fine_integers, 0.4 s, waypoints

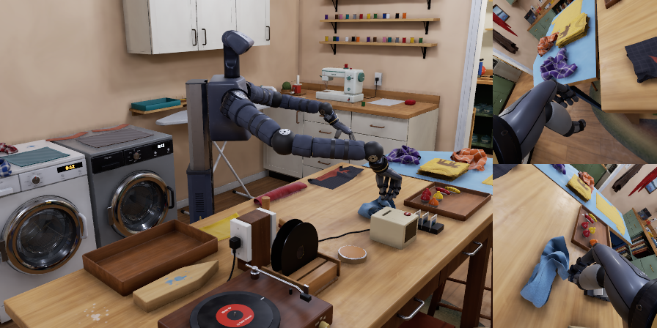R 630 -480 85, 0 -1 -100, 80 60 0, 0, tips 14 40 125, 22 49 125, 6 49 126, -13 47 122, -28 49 109. L 620 261 73, 0 0 -100, -97 26 0, 41, tips 15 -19 125, 21 -75 125, 4 -75 125, -13 -75 121, -27 -77 109. Base. Camera 140 -2115 734, -1 95 -30, 100 1 -2
63040,-47965,8522,14031,28103,-86,0,1389,4017,12488,2197,4851,12512,599,4856,12609,-1287,4726,12177,-2768,4883,10948,61966,26123,7265,19106,-24903,-7,4104,1502,-1870,12454,2094,-7466,12546,401,-7483,12500,-1254,-7489,12136,-2730,-7701,10942,0,0,0

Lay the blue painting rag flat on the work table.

54964,-44052,21644,19331,24088,1106,0,1988,7689,10540,1869,2890,11522,486,3735,12015,-1286,4720,12177,-2759,4879,10949,61955,26141,7255,19110,-24904,-6,4099,1493,-1881,12454,2086,-7450,12523,404,-7489,12496,-1250,-7467,12124,-2714,-7641,10932,-3,0,3
